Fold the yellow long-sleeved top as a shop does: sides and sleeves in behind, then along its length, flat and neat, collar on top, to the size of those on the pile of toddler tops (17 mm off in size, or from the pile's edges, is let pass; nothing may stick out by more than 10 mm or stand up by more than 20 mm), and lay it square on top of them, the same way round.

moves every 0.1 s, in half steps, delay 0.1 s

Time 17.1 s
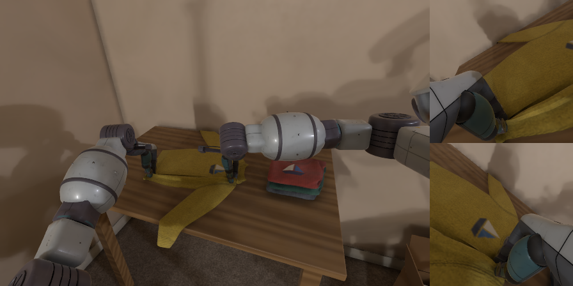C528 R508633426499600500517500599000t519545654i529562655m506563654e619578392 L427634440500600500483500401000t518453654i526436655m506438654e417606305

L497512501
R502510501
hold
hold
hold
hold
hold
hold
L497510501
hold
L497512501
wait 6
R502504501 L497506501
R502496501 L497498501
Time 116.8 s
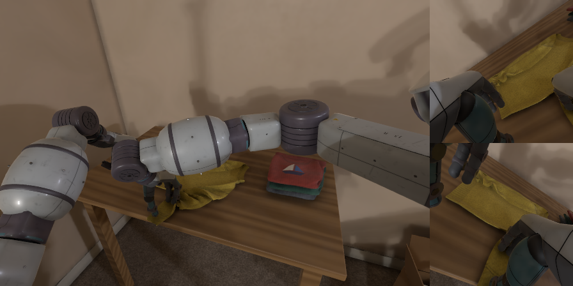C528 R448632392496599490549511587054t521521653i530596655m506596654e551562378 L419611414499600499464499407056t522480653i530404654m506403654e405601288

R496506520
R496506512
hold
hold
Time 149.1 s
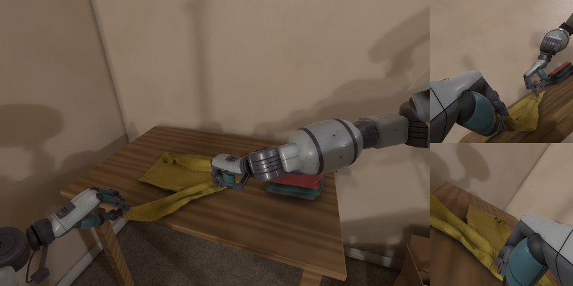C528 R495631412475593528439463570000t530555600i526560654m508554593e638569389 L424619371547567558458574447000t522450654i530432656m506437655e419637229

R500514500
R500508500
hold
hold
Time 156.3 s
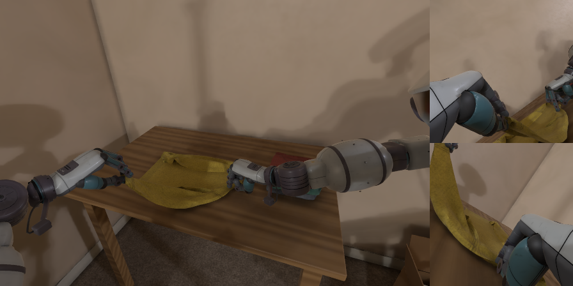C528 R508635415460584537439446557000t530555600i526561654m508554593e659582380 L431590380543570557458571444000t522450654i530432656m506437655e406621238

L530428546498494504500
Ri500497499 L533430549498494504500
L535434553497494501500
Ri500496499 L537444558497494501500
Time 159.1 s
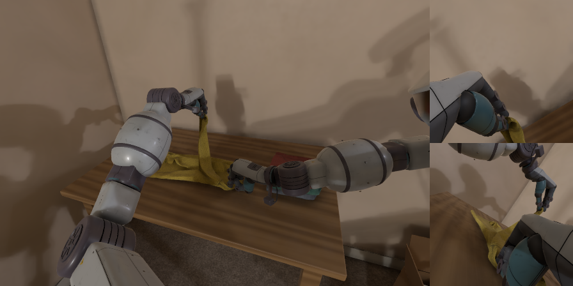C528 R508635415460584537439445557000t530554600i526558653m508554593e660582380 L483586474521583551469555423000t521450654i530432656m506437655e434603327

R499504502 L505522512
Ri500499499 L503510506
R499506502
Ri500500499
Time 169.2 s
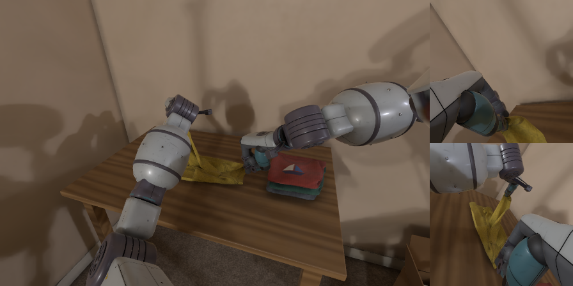C528 R522603395489598516447480582000t530554600i526560654m508554593e657550384 L451591470474583550539556427000t521450654i530432656m506437655e443616326

R506486489496502495500 L471508462501472503500
R505486491495502497500 L471510462499470502500
R505488491495502497500 L471512464499470502500e505508496
R506490489495502497500 L471518469499470502500e505508496
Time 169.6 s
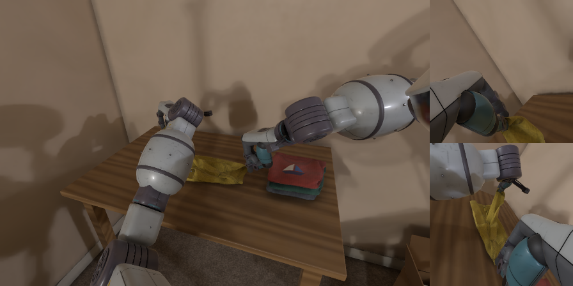C528 R523601393491599513447484584000t530554600i526560654m508554593e656547383 L444593461464582544553557437000t521450654i530432656m506437655e443619324

R505490491495502497500 L469524472499470502500e508508498
R504490493495502497500 L469534477499472502500
R503492495497502496500 L471542482500474504500
R503494495497502496500 L474544489500478504500
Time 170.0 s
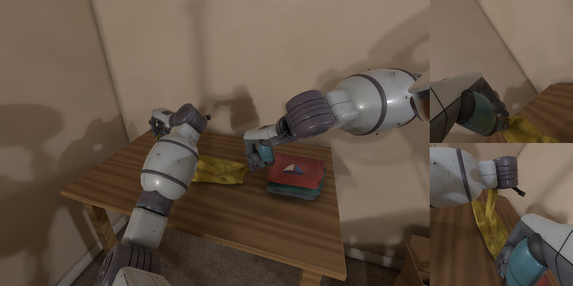C528 R524598391494599510448488585000t530554600i526560654m508554593e656545383 L437600456455581536564558449000t521450654i530432656m506437655e445622323

L479540493499484502500
R501498498498500499500 L487528495500490500500
R501498498 L493518496499492502500
hold
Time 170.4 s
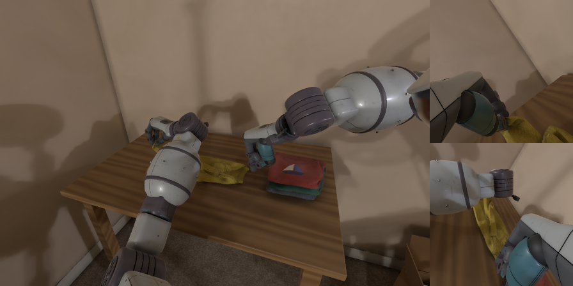C528 R524598390495599509449490585000t530554600i526560654m508554593e656544384 L434606454451581532567559455000t521450654i530432656m506437655e447624323

L500502500
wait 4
Rt500501502i499503501m500500501
Rt498498521i498520505m499501514
Rt495478546i499543505m498513538
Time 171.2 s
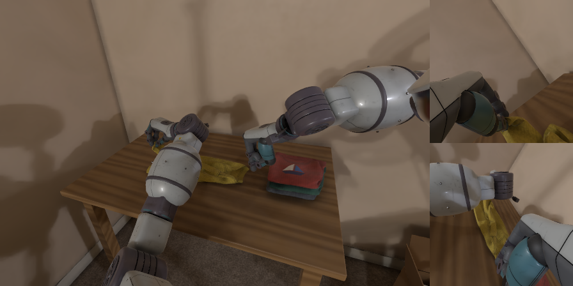C528 R525598390495599509449490585000t530555605i525566655m508554597e656544384 L434607454450581532567559455000t521450654i530432656m506437655e447624323

Rt492444549i503553501m498548555
Rt494439531i504545497m498571545
Rt497456508i505526496m499561521
Rt499479498i503518496m500528503
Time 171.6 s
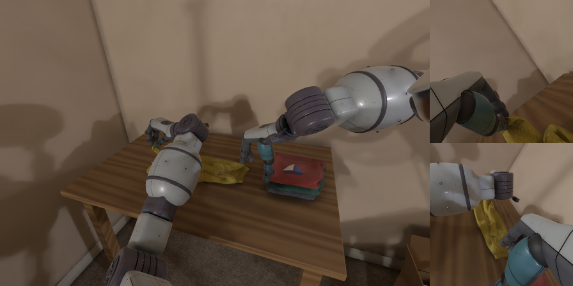C528 R524598390495599509449490585104t522495654i528620656m506619655e656544384 L434607454450581532567559455000t521450654i530432656m506437655e447624323

Rt499491498m500511499
hold
hold
Rt500504501i500494501m500494500 L501498498500502500500
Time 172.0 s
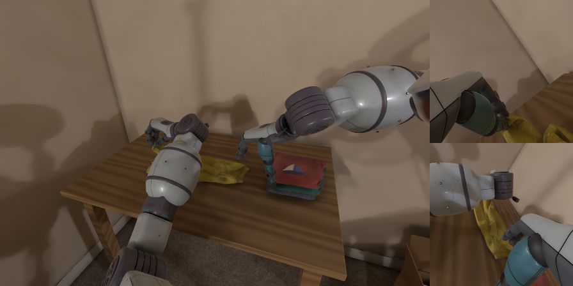C528 R524598390495599509449490585119t521486652i530630654m506630654e656544384 L434607454450581532567559455000t521450654i530432656m506437655e447624323

Rt500508501i500490501m500490500 L502496496501506498500
Rt500511501i500489501m500488500 L505492496499510497500
R499500502500502500500t500511500i500490500m500489500 L506488492499514497500
R498500504t500511500i500490500m500489500 L508484489499518497500
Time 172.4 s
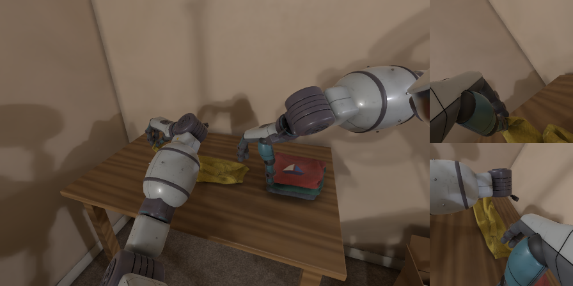C528 R524598390495599509449490585099t522498653i530617655m506617654e655544384 L435605454454582535565558451000t521450654i530432656m506437655e445625321

R497502505498502499500t500511500i500489500m500489500 L509484487497522496500e468498476
R498502508498504499500t500511500i500489500m500489500 L512480486497526496500
R497502510500506500500t500511500i500489500m500489500 L512478486497528496500
R497504510500506500500t500511500i500489500m500489500 L514478487496528495500
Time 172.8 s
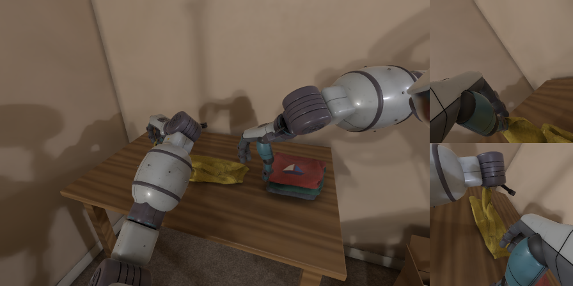C528 R524598392495600508452490587071t521511653i530603655m506603654e654544384 L438601451462583541556555438000t521450654i530432656m506437655e439625315

R496504512498506499500t500511500i500489500m500489500 L512478486496528495500
R496504516498506499500t500510500i500489500m500489500 L512480486496530495500
R496504516500506500500t500509500i500489500m500489500 L510482485496530495500
R494506515500508500500t500509500i500489500m500489500 L509482487496528495500e465484477
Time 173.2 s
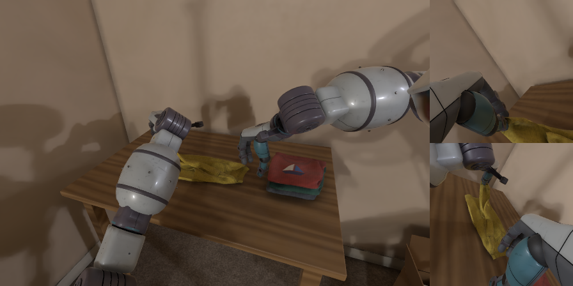C528 R523599395496600508455491589045t521524653i530589655m506589654e652545385 L441597448474585545543552426000t521450654i530432656m506437655e432623310

R496506516500508500500t500509500i500489500m500489500 L511482488496528495500
R494506520498508499500t500510500m500489500e486492504 L510484490496528495500
R492506523498510499500t500510500i500494500m500495500e486494506 L508484489497528496500
R490506527498512499500t500507500i500498500m500499500 L506482489496530498500
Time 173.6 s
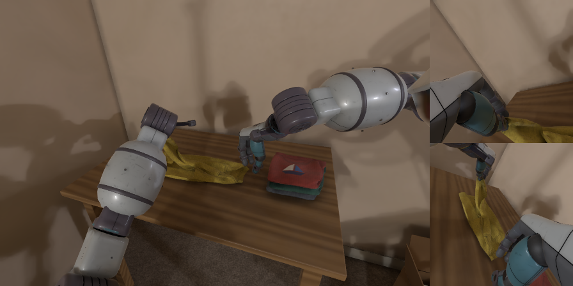C528 R522600399497600507461492592022t521535653i530578655m506576655e649544386 L444593446485587547528549417000t521450654i530432656m506437655e426619306

R493510530498512499500t500505498i500493498m500497499 L507484490495530497500
R491508534498514499500t499500500i500498500m500498500 L509484491495528497500
R490510536498516499500t500502500m500498500 L509486491495528497500
R489512537500516500500t500503500i500499500 L507486490494528499500
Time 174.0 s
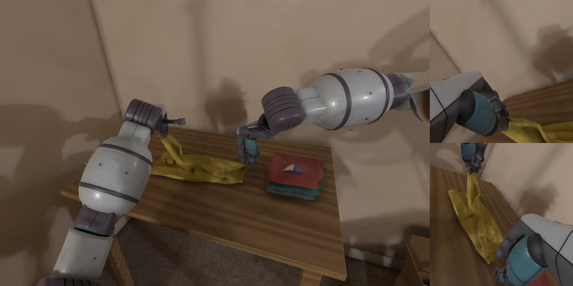C528 R520602406498600505471495596016t521539653i529574655m506575654e644546388 L446590443495589545510546412000t521450654i530432656m506437655e420615303

R489514537500516500500t501513496i500491497m500496498e473502508 L505486491496530500500
R489514537498516499500t500501500i501500500m500499500e473498508 L506486492496530498500
R490514536498516499500t500501500i500499500m500499500 L505488491495528497500
R489514533498514499500t500503500i500498500m500499500 L506488494494528499500
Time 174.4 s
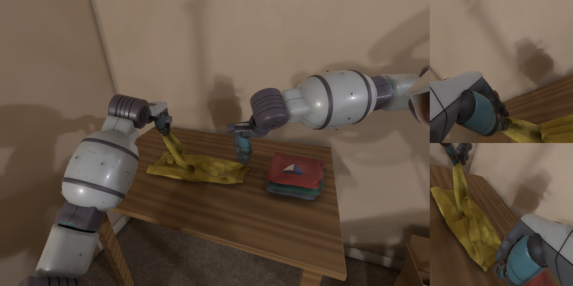C528 R518605414499600504483496598008t522544652i530572654m506573654e639547390 L448587441505591542491542410000t521450654i530432656m506437655e417610302

R490514531498514499500t500496501i500502500m500501500 L505492496495528502500
R491514529500514500500t500497502i500504501 L506492497496528500500
R491516525500514500500t500496502m500502501 L505494496496528500500
R492516523498512499500 L505494496496528500500
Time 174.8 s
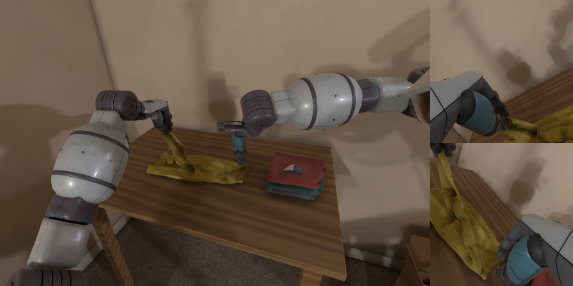C528 R516608420499600503492497600011t521542653i530573654m506574654e635548391 L450586440511592538474539412000t521450654i530432656m506437655e415607303

R492516523498512499500e475502505 L505494496495528502500
R492518523500512500500 L504496497495530502500
R493518521500512500500 L504494497496530503500
R491522520500512500500 L505496498496528503500
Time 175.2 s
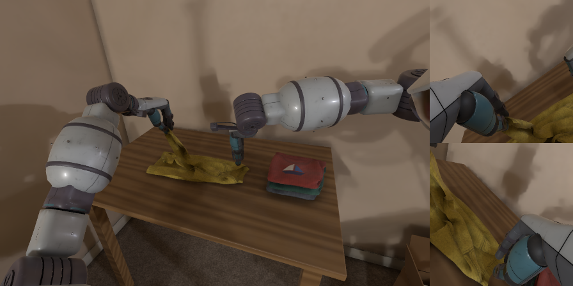C528 R514612425500600501503499600012t522542654i530574655m506574655e629550392 L451585439518593531452536420000t521450654i530432656m506437655e416602307

R491520520500512500500 L504496497495528502500
R492520519500512500500 L504496497495528502500
R492522519500512500500 L504496497496528503500
R493524517498512499500 L505496498496528503500
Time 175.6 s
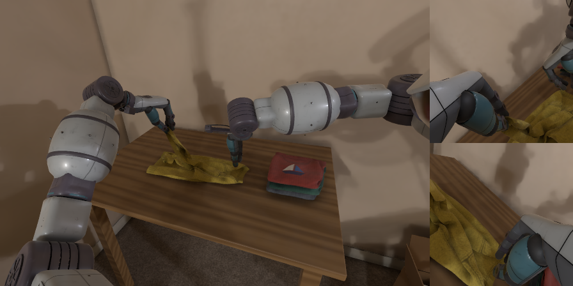C528 R512617429500600501512499599012t522542654i530574655m506574655e624553393 L452584438522594524436533431000t522450654i530432656m506437655e419598313

R494524515498512499500e480508503 L503498499496526503500
R494522515500510500500e483506502 L503498499496526503500
R493520512500508500500e486508501 L503500499495524504500
R495516509500508500500 L502498501498518504500
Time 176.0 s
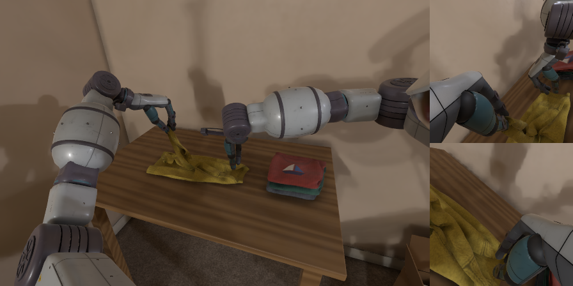C528 R511622432501600500519500598012t522542654i530574655m506574655e620555393 L453583437524595518423530444000t522450654i530432656m506437655e422594319

R496514507499506502500 L502500501499514502500
R497510505 L500500500499510502500
R498506504500502500500 L500500500499508502500
hold
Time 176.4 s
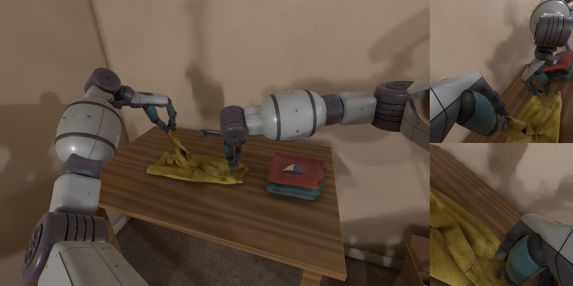C528 R510624434500600499522501597012t522542654i530574655m506574655e618557393 L453583437524596515418528450000t522450654i530432656m506437655e423591322

hold
hold
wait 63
R500506500
R500512500500502500500
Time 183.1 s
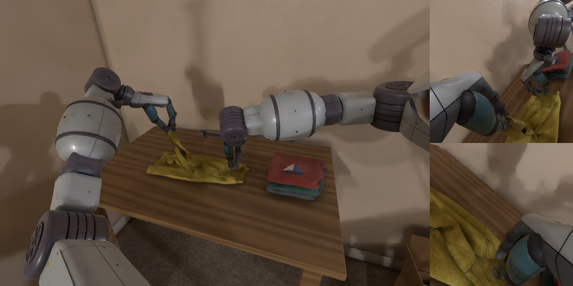C528 R510624433500600499523501597012t522542654i530574655m506574655e618557393 L453583437524596515418528451000t522450654i530432656m506437655e423591322

R500520500500504500500
R500524500502504501500
R500526500502504501500
R500526500500504500500
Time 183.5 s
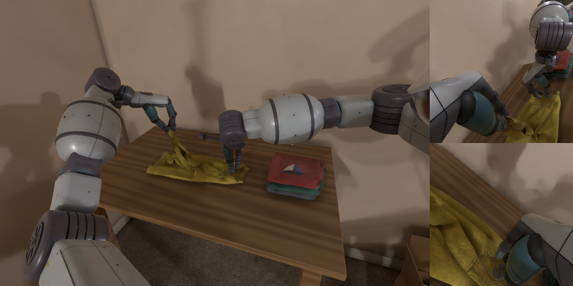C528 R510629434500600500525500597012t522542654i530574655m506574655e617560393 L453583437524596515418528451000t522450654i530432656m506437655e423591322

R498522499500504500500e493506501
R500514500
R500506500500502500500
hold
